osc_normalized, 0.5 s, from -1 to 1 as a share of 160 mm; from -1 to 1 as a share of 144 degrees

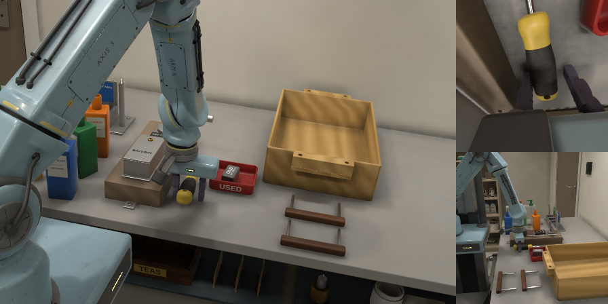R 210 415 16, -1 0 -100, 100 5 -1, 43. Camera 439 -476 632, -13 86 -49, 98 19 9

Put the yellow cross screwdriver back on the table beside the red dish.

[-0.011, -0.004, 0.060, 0.000, 0.000, 0.000, -0.19]
